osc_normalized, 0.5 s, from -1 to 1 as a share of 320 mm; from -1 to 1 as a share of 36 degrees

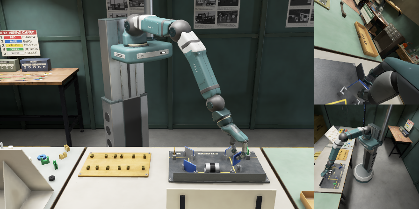R 742 38 95, 5 -4 -100, 99 9 4, 2, tips 15 37 124, 21 54 125, 4 54 125. Base. Camera 1389 -855 728, -75 56 -35, 60 80 -2

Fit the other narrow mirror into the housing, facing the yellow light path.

[0.000, -0.001, -0.017, 0.001, -0.004, 0.005, 1.00, 0.000, 0.000, 0.000, 0.000, 0.000, 0.000, 0.000, 0.000, 0.000, 0.000, 0.000, 0.000]
